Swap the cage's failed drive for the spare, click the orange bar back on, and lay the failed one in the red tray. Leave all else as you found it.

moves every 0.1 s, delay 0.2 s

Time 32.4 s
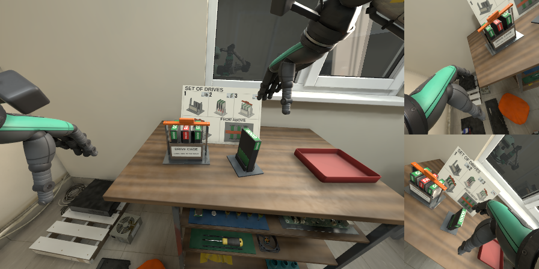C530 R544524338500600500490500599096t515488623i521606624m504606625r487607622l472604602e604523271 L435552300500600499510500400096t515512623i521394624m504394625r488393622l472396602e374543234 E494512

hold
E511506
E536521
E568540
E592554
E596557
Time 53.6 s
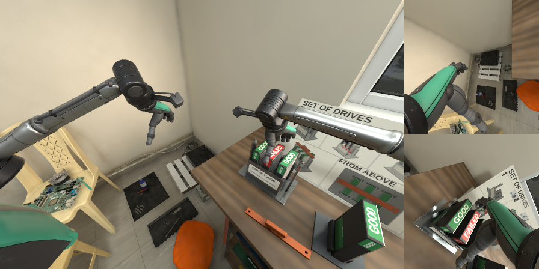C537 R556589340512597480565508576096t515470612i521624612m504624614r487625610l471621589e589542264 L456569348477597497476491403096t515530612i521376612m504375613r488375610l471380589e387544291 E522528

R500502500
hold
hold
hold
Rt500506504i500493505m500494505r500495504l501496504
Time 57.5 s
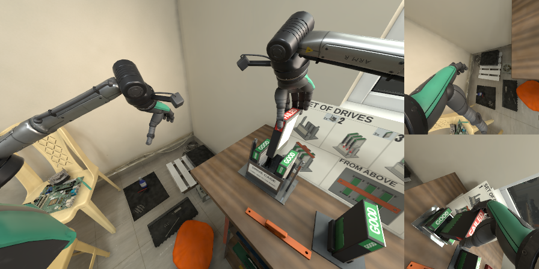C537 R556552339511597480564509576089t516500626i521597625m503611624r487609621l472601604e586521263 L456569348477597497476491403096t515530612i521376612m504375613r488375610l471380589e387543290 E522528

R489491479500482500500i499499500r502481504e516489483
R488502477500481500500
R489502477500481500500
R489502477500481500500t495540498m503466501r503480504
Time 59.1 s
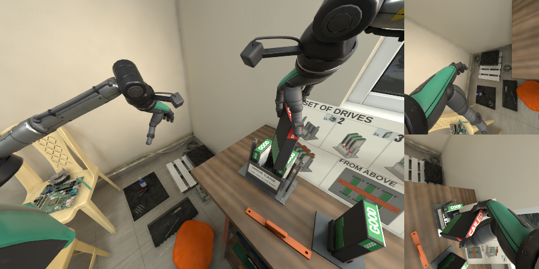C537 R547545322521597488515509598089t515499626i521596625m504610625r487608622l472601604e599513249 L456569348477597497477491403096t515530612i521376612m504375613r488375610l471380589e387543290 E522528

B488468471
B485460464
B482454459
B480452456
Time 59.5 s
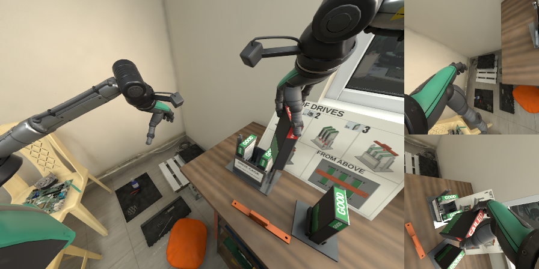C537 R547545322521597488515509598089t515499626i521596625m504610625r487608622l472601604e597513252 L456569348477597497477491403096t515530612i521376612m504375613r488375610l471380589e385543290 E522528

B480452456
B482455460
B485461465
B489470473
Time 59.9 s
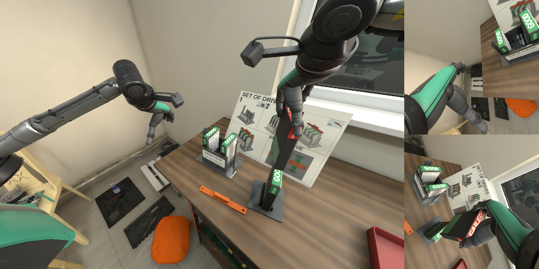C537 R547545322520597488515509598089t515499626i521596625m504610625r487608622l472601604e596513253 L456569348477597497477491403096t515530612i521376612m504375613r488375610l471380589e384543291 E522528

B493481482
B497491492
B499491492
B499481484
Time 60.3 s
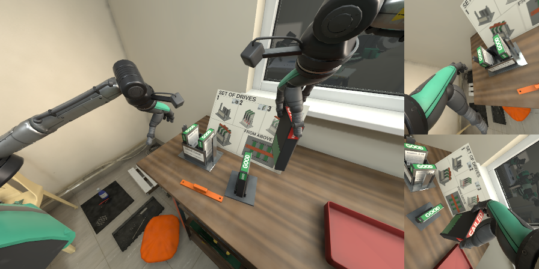C537 R547545322520597488515509598089t515499626i521596625m504610625r487608622l472601604e597513251 L456569348476597497476492403096t515530612i521376612m504375613r488375610l471380589e386543291 E522528

B497467472
B495457463
B494449457
B494446454
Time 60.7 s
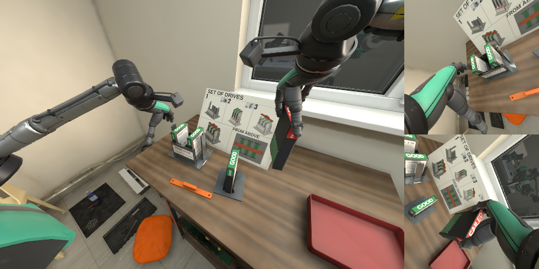C537 R547545322521597488515509598089t515499626i521596625m504610625r487608622l472601604e598513251 L456570348477597497477491403096t515530612i521376612m504375613r488375610l471380589e385543289 E522528

B494446454
B494450456
B495457462
B496467471
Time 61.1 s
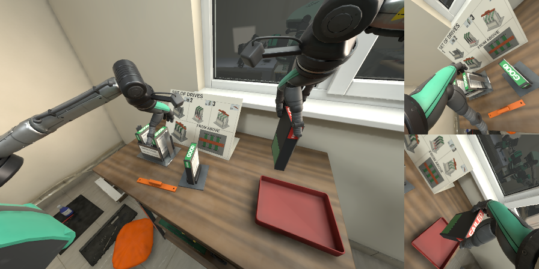C537 R547545322520597488515509598089t515499626i521596625m504610625r487608622l472601604e596513252 L456569348477597497477491403096t515530612i521376612m504375613r488375610l471380589e383543290 E522528

B498479482
hold
hold
hold
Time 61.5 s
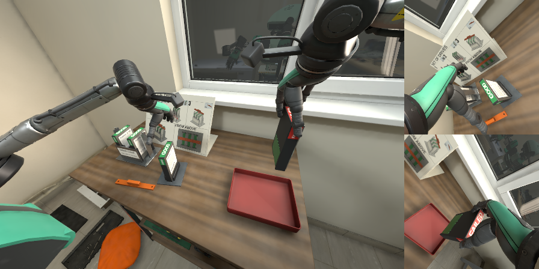C537 R547545322520597488515509598089t515499626i521596625m504610625r487608622l472601604e597513250 L456569349476597497476492403096t515530612i521376612m504375613r488375610l471380589e385543291 E522528

hold
hold
hold
hold
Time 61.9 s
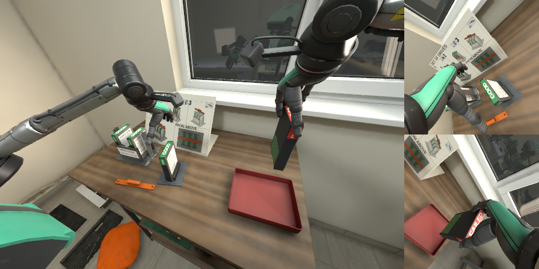C537 R547545322521597488515509598089t515499626i521596625m504610625r487608622l472601604e599513249 L456569348477597497477491403096t515530612i521376612m504375613r488375610l471380589e387543290 E522528

hold
L497504500500501500500
L496510499
L497517499500501500500
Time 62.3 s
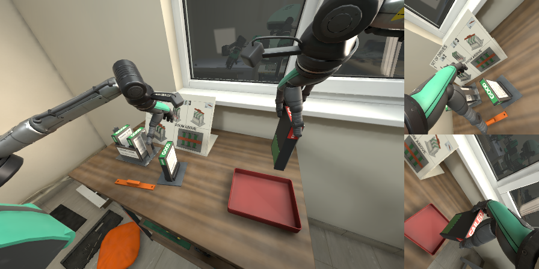C537 R547545322521597488515509598089t515499626i521596625m504610625r487608622l472601604e599513249 L456569348477597497476491403096t515530612i521376612m504375613r488375610l471380589e387543290 E522528

L499522499
L500521500
L500516500
L500508499
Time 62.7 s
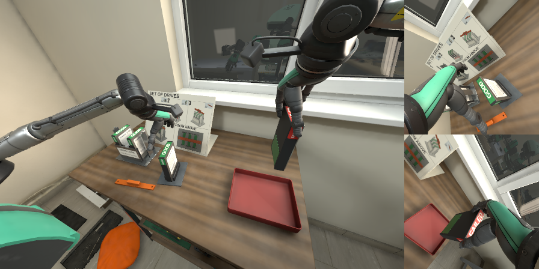C537 R547545322520597488515509598089t515499626i521596625m504610625r487608622l472601604e599513249 L455577348476597497475491404096t515530612i521376612m504375613r488375610l471380589e385543288 E522528

hold
hold
hold
Rt495543498m502467501 L499499500
hold
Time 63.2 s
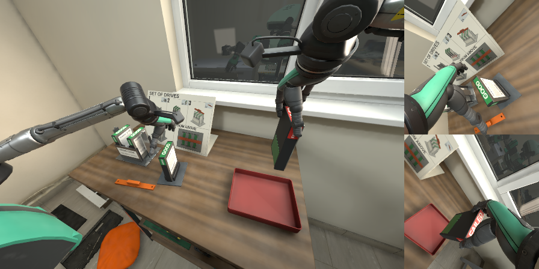C537 R547545322521597488515509598089t515499626i521596625m504610625r487608622l472601604e599513249 L455580348477597497475491404096t515530612i521376612m504375613r488375610l471380589e385543287 E522528

hold
L500498500
hold
L500499499
hold
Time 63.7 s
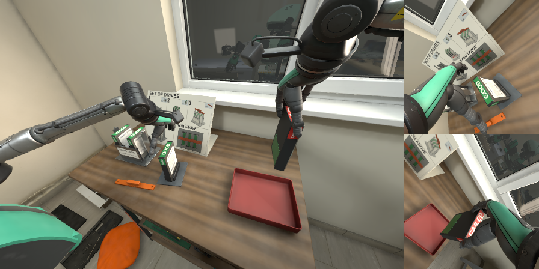C537 R547545322521597488515509598089t515499626i521596625m504610625r487608622l472601604e599513249 L455580348477597497475491404096t515530612i521376612m504375613r488375610l471380589e385543287 E522528

hold
hold
hold
hold
hold
hold
hold
L500500499
hold
hold
L500499499
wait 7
L502509498500501500500
L504519498499503501500
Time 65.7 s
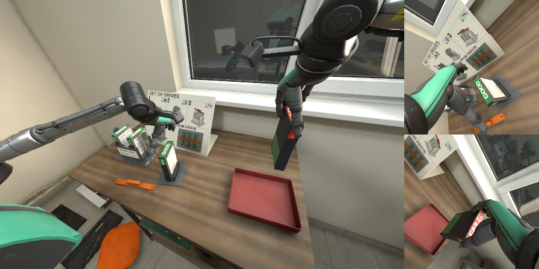C537 R547545322521597488515509598089t515499626i521596625m504610625r487608622l472601604e599513249 L455580348477597497475491404096t515530612i521376612m504375613r488375610l471380589e385543287 E522528

L503527498
L502530499
L500526499
L500520499
